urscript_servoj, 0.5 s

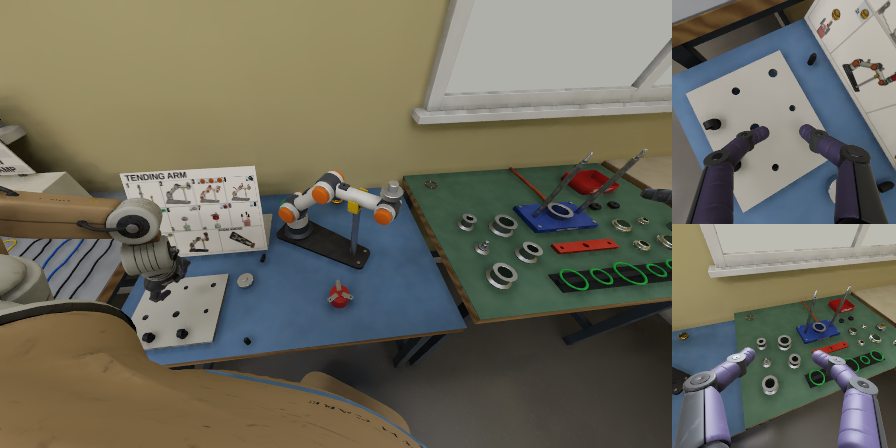R joints 138 65 -123 120 -46 -19 -140, 529 -340 448, 85 15 -51, 17 -99 0, 66, tips 0 -42 146, 0 41 147. L joints 64 87 -101 124 -73 -44 -46, 182 563 99, 5 44 -90, 99 6 8, 34, tips 0 26 146, 0 -25 146. Torso joints 546. Base. Head 24 47. Camera 90 33 663, 62 28 -73, 41 -91 0
servoj([2.4141, 1.1322, -2.1549, 2.0903, -0.7965, -0.3246, -2.4360]) # right
rq_move(121) # right
set_thumb([0.000, -0.042, 0.146]) # right
set_index([0.000, 0.041, 0.147]) # right
servoj([1.1220, 1.5125, -1.7692, 2.1618, -1.2739, -0.7701, -0.7981]) # left
rq_move(186) # left
set_thumb([0.000, 0.026, 0.146]) # left
set_index([0.000, -0.025, 0.146]) # left
set_torso([0.546])
set_base([0.000, 0.000, 0.0000])
set_head([0.4182, 0.8191])

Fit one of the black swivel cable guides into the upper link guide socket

servoj([1.0732, 1.4460, -1.9527, 2.1133, -1.2977, -0.7275, -0.3729]) # left
rq_move(185) # left
set_index([0.000, -0.025, 0.147]) # left
set_base([0.000, 0.000, 0.0006])
